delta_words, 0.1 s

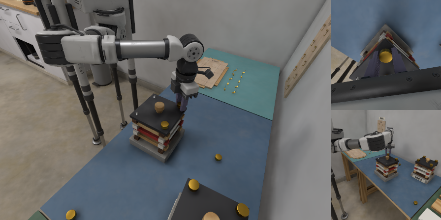R 84 416 471, 0 100 0, 42 0 -91, 26. Base. Camera 613, 4 69 73, 100 -6 0

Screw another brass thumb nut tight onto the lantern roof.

R right 1 cw 29 close 8 B500500500
